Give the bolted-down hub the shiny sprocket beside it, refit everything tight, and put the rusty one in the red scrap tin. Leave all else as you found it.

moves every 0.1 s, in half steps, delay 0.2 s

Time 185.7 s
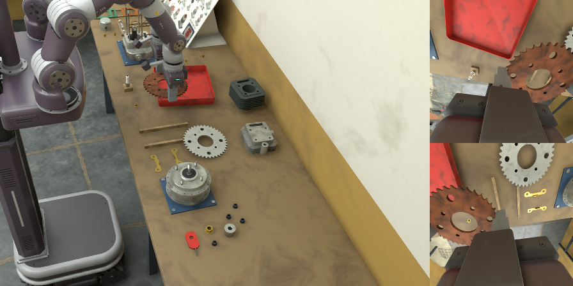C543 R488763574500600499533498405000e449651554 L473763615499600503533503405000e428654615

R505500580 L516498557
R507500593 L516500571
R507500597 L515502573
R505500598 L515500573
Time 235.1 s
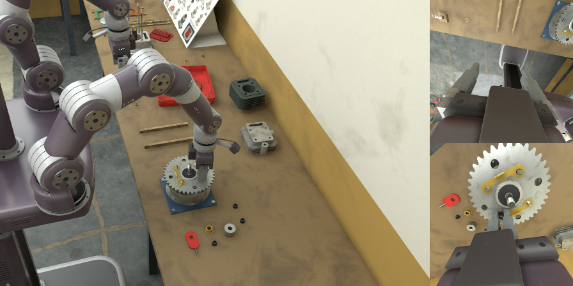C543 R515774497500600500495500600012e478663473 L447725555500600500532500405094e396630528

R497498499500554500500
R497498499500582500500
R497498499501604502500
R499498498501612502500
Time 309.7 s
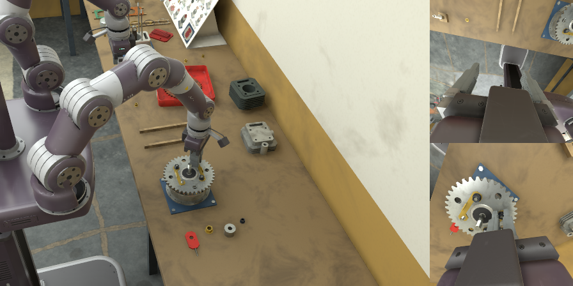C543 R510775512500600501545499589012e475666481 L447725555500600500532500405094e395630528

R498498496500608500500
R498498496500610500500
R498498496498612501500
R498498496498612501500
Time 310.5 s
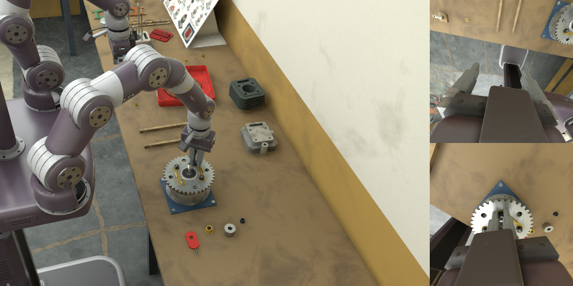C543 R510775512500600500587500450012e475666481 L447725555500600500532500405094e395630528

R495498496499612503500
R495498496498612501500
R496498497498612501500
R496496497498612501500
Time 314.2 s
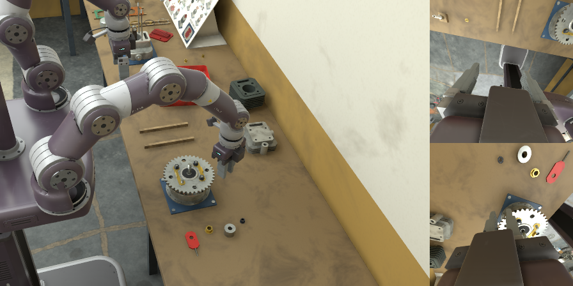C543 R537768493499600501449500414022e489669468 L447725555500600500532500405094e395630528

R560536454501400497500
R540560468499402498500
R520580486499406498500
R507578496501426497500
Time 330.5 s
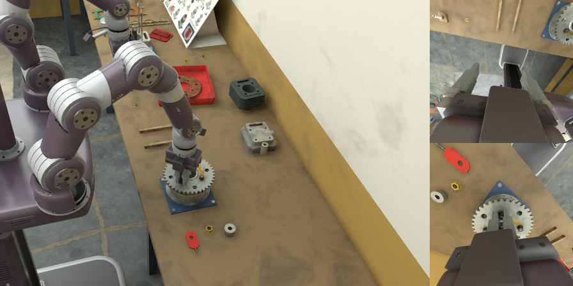C543 R500775492500600501413500549012e472658472 L447725555500600500532500405094e396630528

hold
hold
R499494498
R499488498500498500500
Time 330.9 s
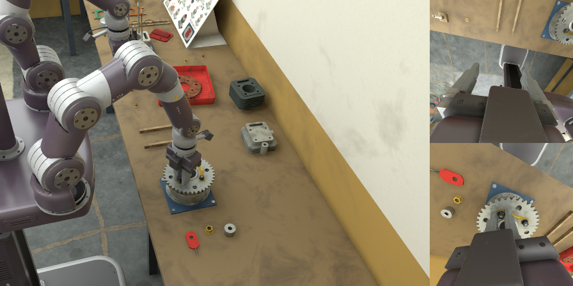C543 R500775493500600501422499563018e472657472 L447725555500600500532500405094e396630528

R499488498500484500500
R499492498500456500500
R497496499500428500500
R497498499500406500500
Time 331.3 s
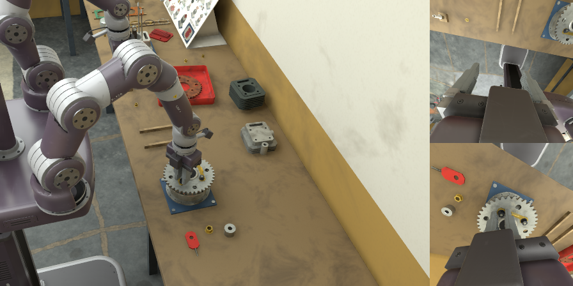C543 R500773493500600501413500549018e471656471 L447725555500600500532500405094e396630528

R499500498500392500500
R499500498501388502500
R499498498501388502500
R499498498502386499500
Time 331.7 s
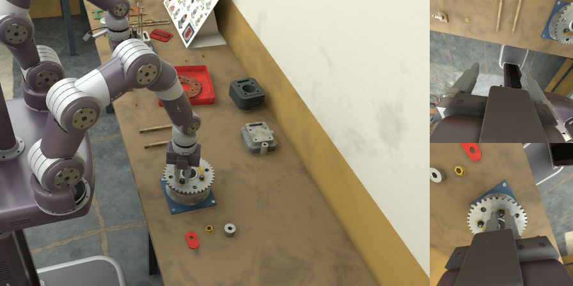C543 R500773493500600500401500484018e471656471 L447725555500600500532500405094e396630528

R497498499502388499500
R497500499500388500500
R499500498500388500500
R499498498501388502500
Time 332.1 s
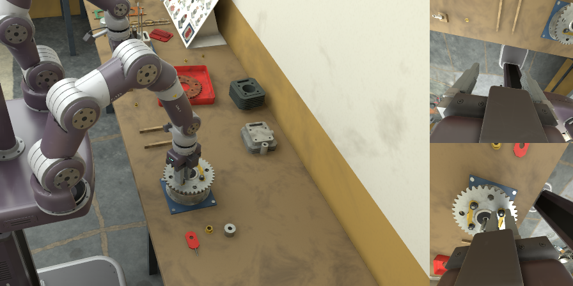C543 R500773493500600500447500415018e471656471 L447725555500600500532500405094e396630528

R499498498501386502500
R499498498500386500500
R497498499502388499500
R497498499502388499500
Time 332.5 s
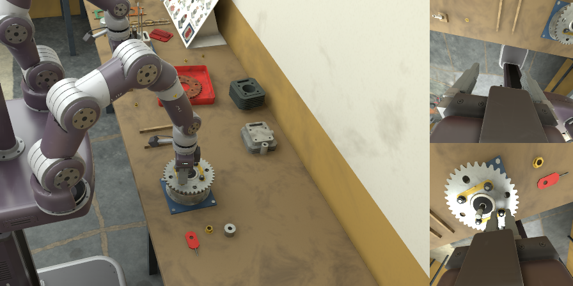C543 R500773492499600500530500405018e471656471 L447725555500600500532500405094e396630528

R499500498500388500500
R500500500500388500500
R500498500500386500500
R499498498500386500500
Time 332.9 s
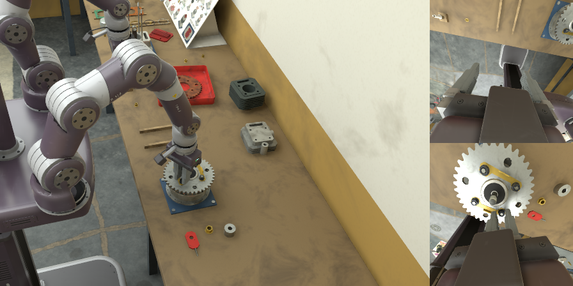C543 R500773492500600500592500460018e471656471 L447725555500600500532500405094e396630528

R497498499502388499500
R497498499502388499500
R499498498500388500500
R499498498500386500500
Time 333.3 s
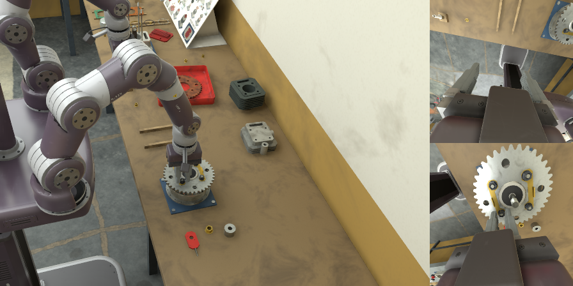C543 R500773493500600500590500544018e471656471 L447725555500600500532500405094e396630528

R499500498500398500500
R499500498500418500500
R497502499502446499500
R497508499502476499500
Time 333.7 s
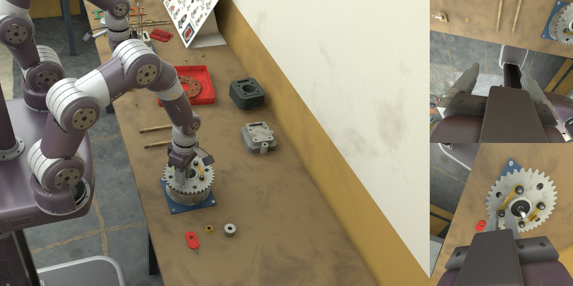C543 R500773492500600500532500595018e471656471 L447725555500600500532500405094e396630528

R499510498500494500500
hold
hold
hold
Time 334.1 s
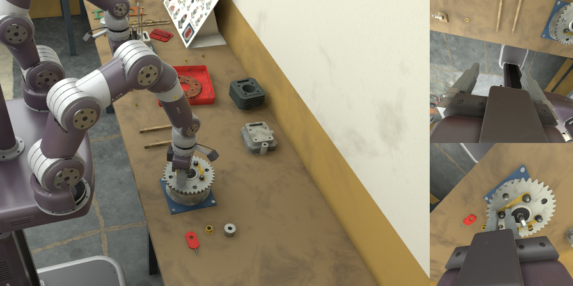C543 R500775492500600500514500599018e472658472 L447725555500600500532500405094e396630528

R497498499500500500482
hold
hold
hold
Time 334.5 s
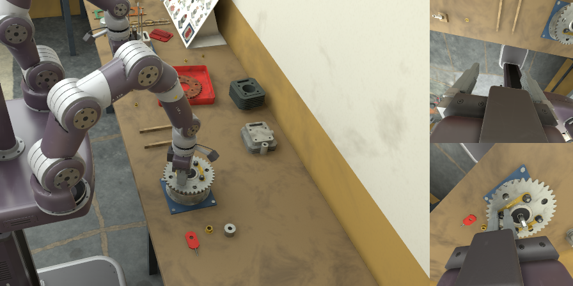C543 R500775493500600500514500599012e472658472 L447725555500600500532500405094e396630528

R499500498500506500500
R499500498500528500500
R499500498500554500500
R499500498500582500500
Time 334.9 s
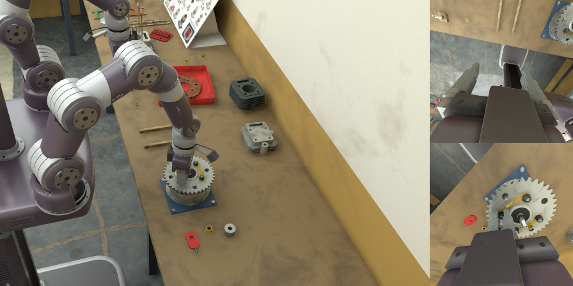C543 R500775493500600500523500597012e472658472 L447725555500600500532500405094e396630528

R499500498500604500500
R499500498500612500500
R499500498500614500500
R499500498498614501500
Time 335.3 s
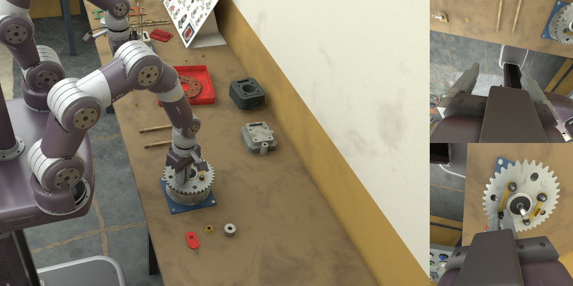C543 R500775493500600501588500548012e472658472 L447725555500600500532500405094e396630528

R497500499498614501500
R496500497498614501500
R496500497500616500500
R496500497500616500500
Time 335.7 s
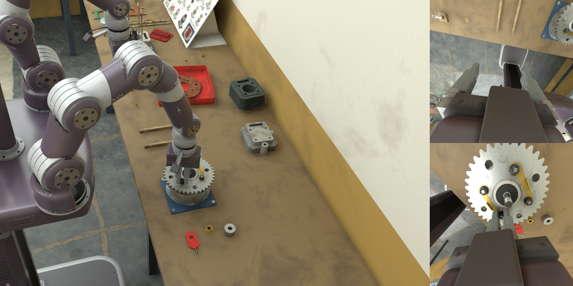C543 R500775493500600500597500474012e472658472 L447725555500600500532500405094e396630528

R496500497498614501500
R496500497498614501500
R496500497498614501500
R496500497500614500500
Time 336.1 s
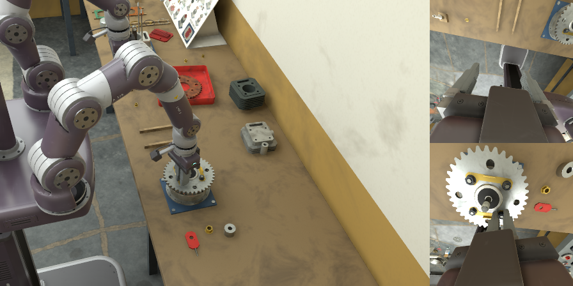C543 R500775493500600500532500405012e472658472 L447725555500600500532500405094e396630528

R497500499500614500500
R496500500500614500500
R496500500500610500500
R496500500500590500500
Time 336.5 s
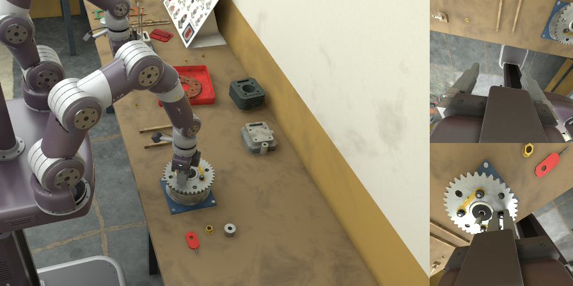C543 R500775493500600500458500409012e472658472 L447725555500600500532500405094e396630528

R496500500498566501510
R496500500498536501506
hold
R500498500502500499500
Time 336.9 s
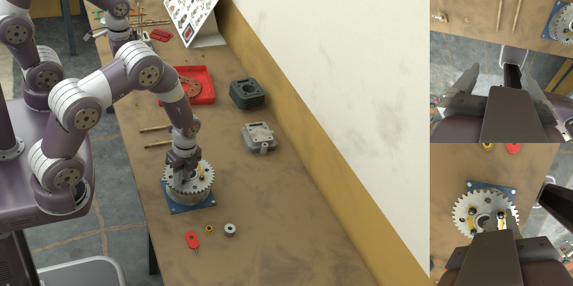C543 R500775493499600500419499442022e472658472 L447725555500600500532500405094e396630528

R499496498
R499490498
R499486498500494500500
R499490498500470500500
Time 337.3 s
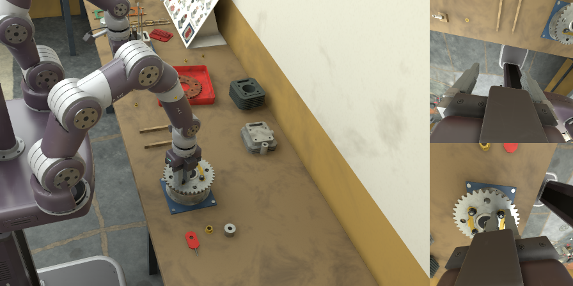C543 R500774493500600500419500442018e472657472 L447725555500600500532500405094e396630528

R499496498500440500500
R499498498500414500500
R497498499500396500500
R497498499500386500500
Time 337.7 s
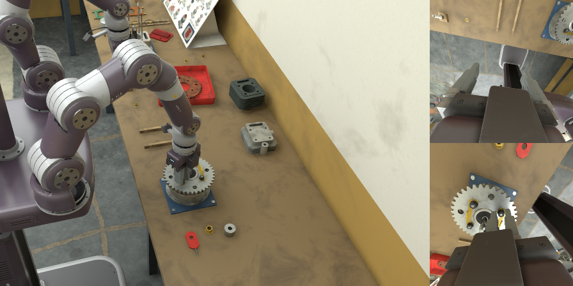C543 R500773493500600500458500409018e471656471 L447725555500600500532500405094e396630528

R500500500501386502500
R500500500501386502500
R499498498500386500500
R497498499502386499500
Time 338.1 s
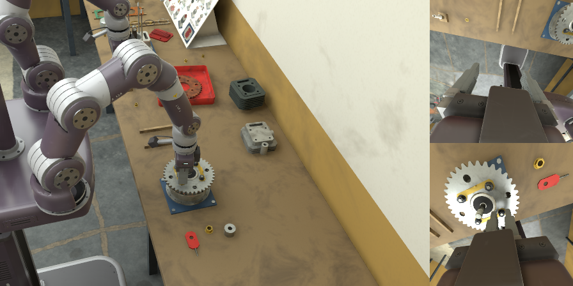C543 R500773493499600500532500405018e471657472 L447725555500600500532500405094e396630528

R497498499502386499500
R499498498500386500500
R499500498500386500500
R499500498500386500500
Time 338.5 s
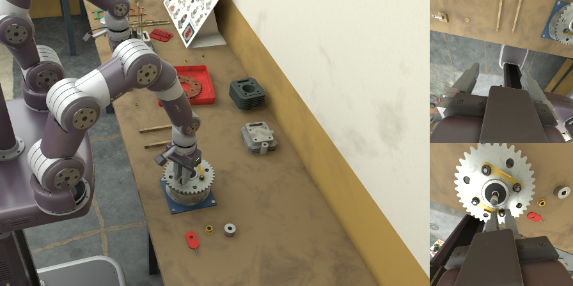C543 R500773493500600500597500474018e471656471 L447725555500600500532500405094e396630528

R499498498500388500500
R497498499500404500500
R497500499500428500500
R499506498502460499500
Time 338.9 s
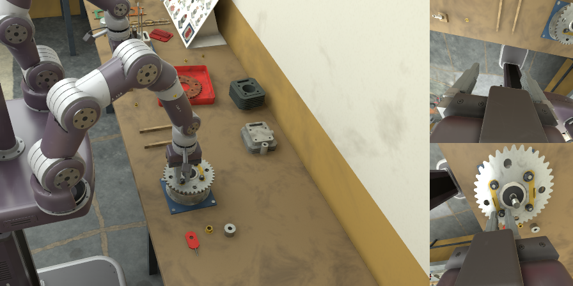C543 R500773493500600500588500548018e471656472 L447725555500600500532500405094e396630528

R499510498
R499508498500498500500
hold
hold
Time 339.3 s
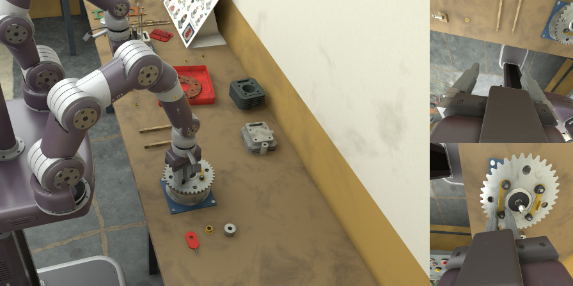C543 R500775493500600500581500558018e472658472 L447725555500600500532500405094e396630528

hold
R497498499500502500482
hold
hold
hold
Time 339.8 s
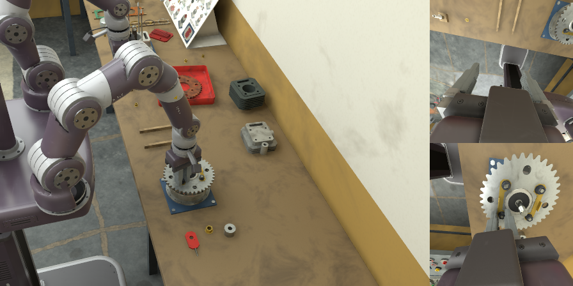C543 R500775493500600500582500558012e472658472 L447725555500600500532500405094e396630528

R497498499500514500500
R497498499500538500500
R497498499500564500500
R497498499500590500500
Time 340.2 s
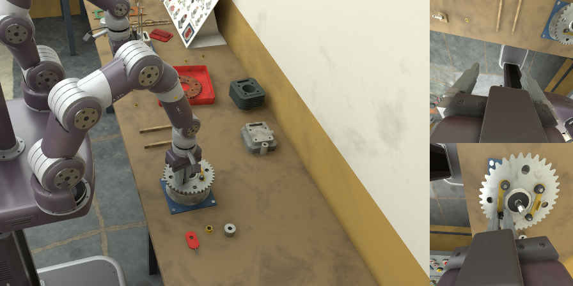C543 R500775493500600500589500546012e472658472 L447725555500600500532500405094e396630528

R497498499500606500500
R496498497500610500500
R496498497500610500500
R496498497500610500500
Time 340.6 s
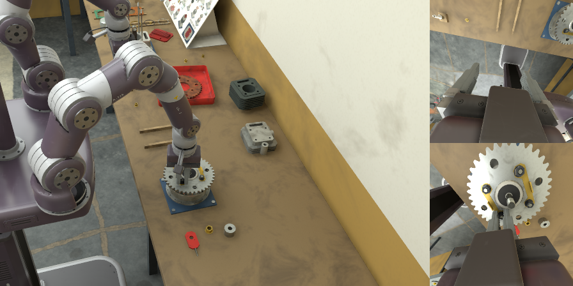C543 R500775493500600500599500483012e472658472 L447725555500600500532500405094e396630528

R496498497498610501500
R496498497498610501500
R496498497500610500500
R495498498500610500500
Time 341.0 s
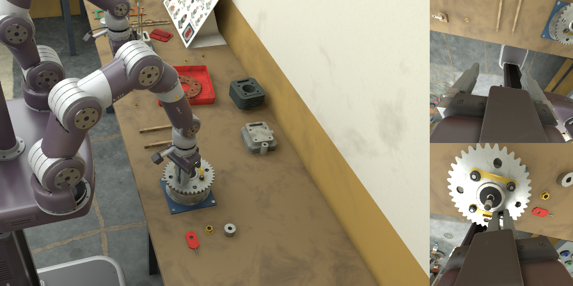C543 R500775493500600500544500410012e472658472 L447725555500600500532500405094e395630528

R495498498500610500500
R496498500500610500500
R496498500500610500500
R496498500500610500500
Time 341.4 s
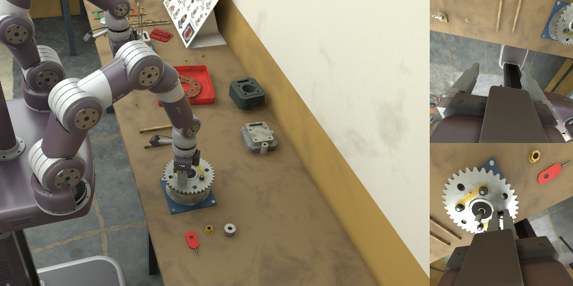C543 R500775493500600500473500404012e472658472 L447725555500600500532500405094e395630528

R496498500500610500500
R496498500500610500500
R496496500500602500500
R496496500500588500500
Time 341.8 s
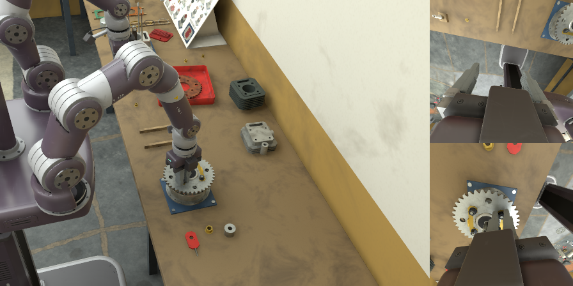C543 R500775492500600500406500465012e472658472 L447725555500600500532500405094e395630528

R496496500500570500500
R496496500500552500500
R497496499500538500500
R497496499500534500500
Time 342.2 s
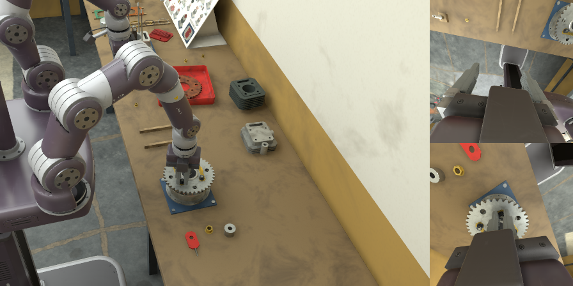C543 R500775492500600500401500516012e472658472 L447725555500600500532500405094e395630528

R497496499500534500500
R497496499500532500500
R497496499500524500500
hold
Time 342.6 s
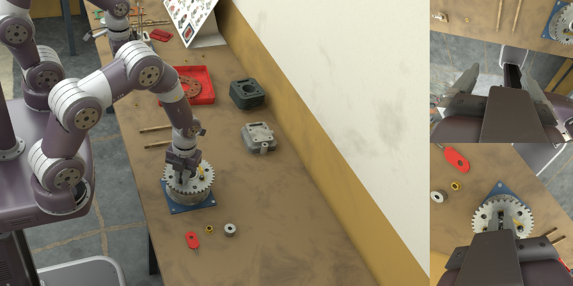C543 R500775492500600500410500543012e472658472 L447725555500600500532500405094e395630528

hold
hold
R497496499500502500510
R497496499500502500506
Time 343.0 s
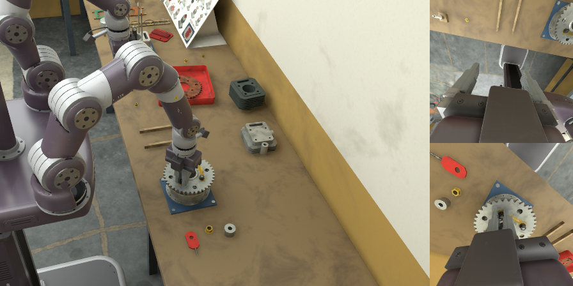C543 R500775492500600500412500547012e472658472 L447725555500600500532500405094e395630528

hold
R498498501
R498488501
R499470498
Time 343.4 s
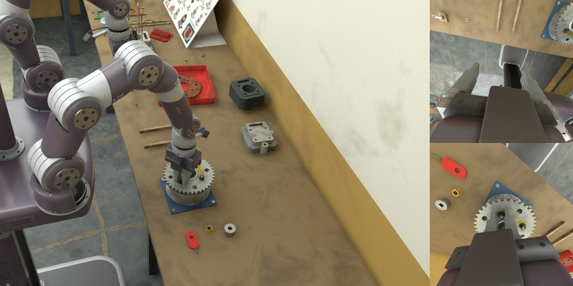C543 R500775493500600500412500548018e472658472 L447725555500600500532500405094e396630528

R513462482500500500530
R540468455
R561482435
R572494425
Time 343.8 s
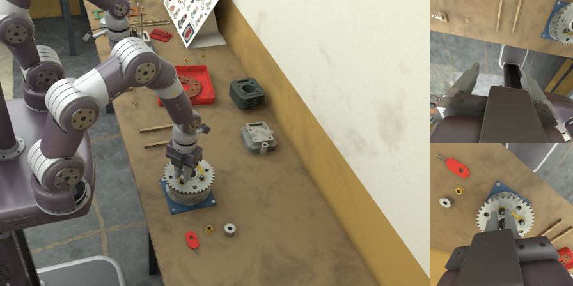C543 R503769490500600500412500548045e471654467 L447725555500600500532500405094e396630528

R576500419
R576500419
R575506422
R571518424
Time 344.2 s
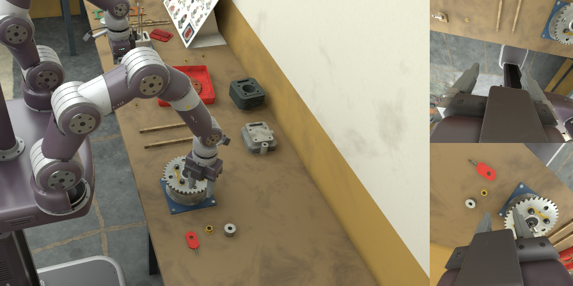C543 R519768474499600501412499548048e480656457 L447725555500600500532500405094e395630528

R556542438
R536570460
R517574480501498497500
R504558494
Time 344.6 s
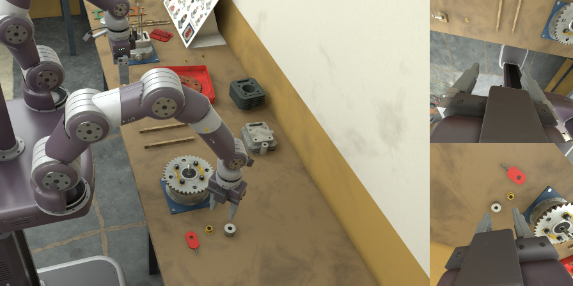C543 R532774459499600500412499548048e490666451 L447725555500600500532500405094e395630528

R498534501499500498500
R498514501
hold
hold
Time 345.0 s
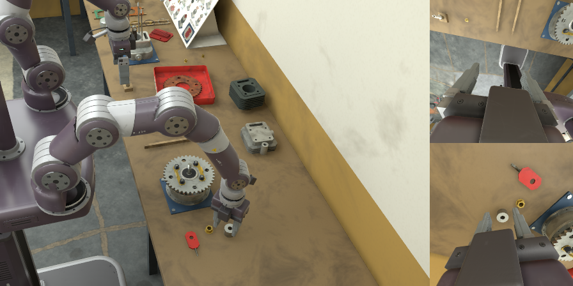C543 R534785458500600501412499548048e493672451 L447725555500600500532500405094e395630528

hold
hold
R509512518
R519526533
R518532531
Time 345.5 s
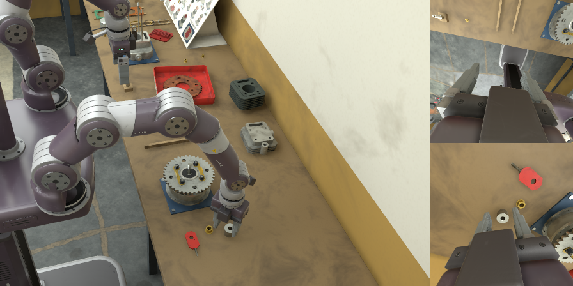C543 R535787459500600501412500548048e494674452 L447725555500600501532500405094e395630528

R513532520
R505530509
R499526503
R497516499
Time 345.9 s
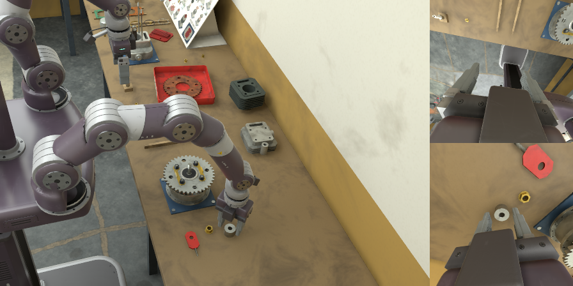C543 R538794464500600500412500548048e497681455 L447725555500600500532500405094e395630528

hold
hold
R498498501500500500460
R498498501500500500460
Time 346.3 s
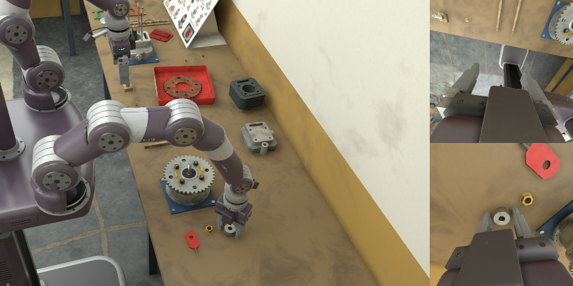C543 R538796464500600501412500548048e498683455 L447725555500600500532500405094e395630528

R499498498500500500460
R499498498500500500490
R497498499500500500490
R497498499500500500490
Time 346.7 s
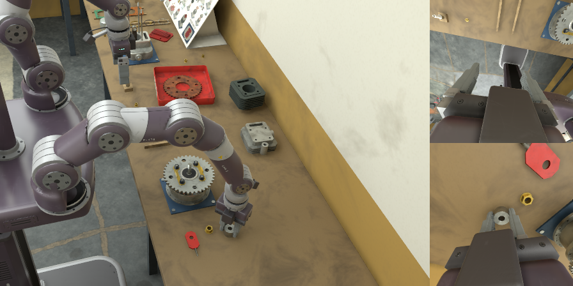C543 R538796464500600501412500548033e498683455 L447725555500600500532500405094e395630528

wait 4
R498476501
R498452501
R500420500
R497396499
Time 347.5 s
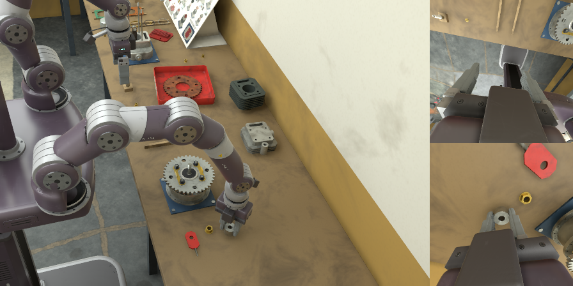C543 R538792464500600501412500548033e496679455 L447725555500600500532500405094e395630528

R497384499500500500500
R496384502500496500500
R484396517500474500500
R467414537500448500500
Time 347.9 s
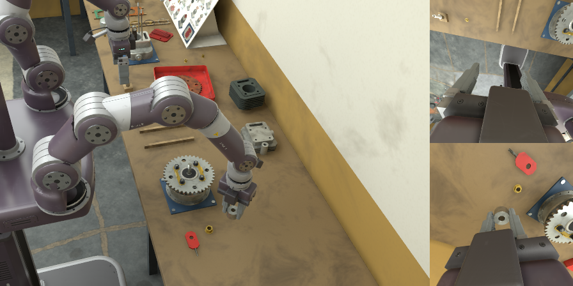C543 R538765465501600501410501544033e488663453 L447725555500600500532500405094e395630528

R448450558498422501500
R436482573500402500500
R433496579501394502500
R430498578501394502500
